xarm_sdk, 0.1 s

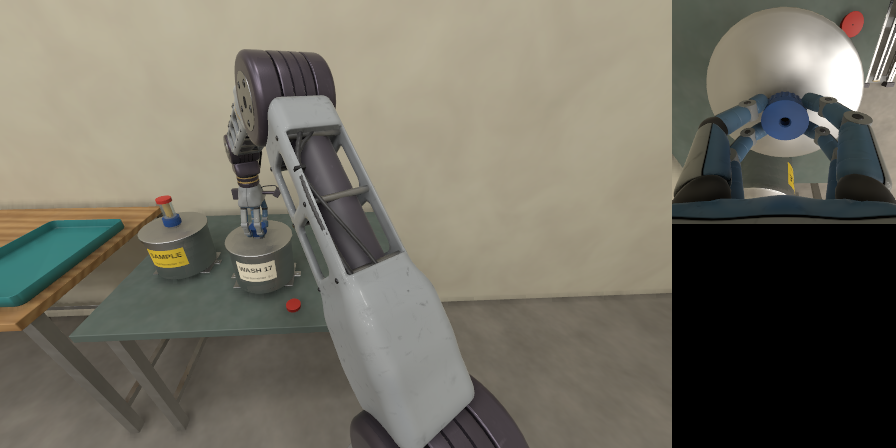R 956 -125 200, 0 0 -100, -77 64 -1, 37, tips 18 -25 147, 18 28 147, -18 28 147, -18 -26 147. Base. Head -42 31. Camera 297 130 613, 64 -57 -52, -67 -75 0
arm.set_servo_cartesian([956.0, -125.0, 199.7, -179.7, -0.1, -129.5])
arm.set_gripper_position(247)
arm.move_thumb(18.4, -24.6, 147.0)
arm.move_index(18.4, 28.0, 146.7)
arm.move_middle(-18.4, 27.6, 146.6)
arm.move_ring(-18.4, -25.8, 146.5)
base.move(0.0, 0.0, 0.0)
head.move(-41.8, 31.1)

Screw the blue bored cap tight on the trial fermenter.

arm.set_servo_cartesian([955.8, -124.8, 198.7, -179.7, -0.1, -156.0])
arm.set_gripper_position(116)
arm.move_thumb(18.4, -2.6, 138.0)
arm.move_index(18.4, -6.0, 132.7)
arm.move_middle(-18.4, -6.5, 132.6)
arm.move_ring(-18.4, 5.2, 133.5)
head.move(-41.7, 31.1)
